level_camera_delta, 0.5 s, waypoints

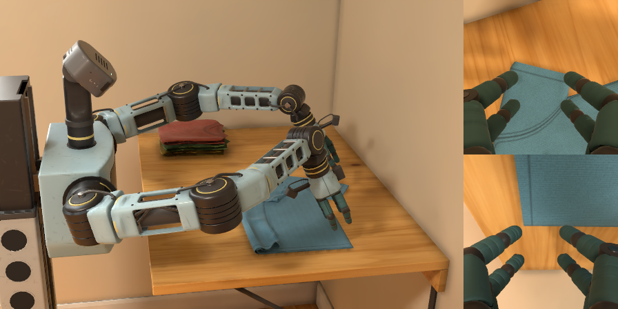R 262 759 1398, 40 91 7, -16 0 99, 39, tips 19 -27 131, 19 28 131, -19 28 131, -19 -28 131. L 283 753 1683, 52 85 -10, -18 0 -98, 48, tips 19 32 131, 19 -32 131, -19 -32 131, -19 32 131. Base. Camera 835, 0 39 92, 100 -1 0

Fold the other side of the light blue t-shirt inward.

R499500500500500500501t500500500i500500500m500500500r500500500 L498498500500500500501t500500500i500500500m500500500r500501500 B548500500
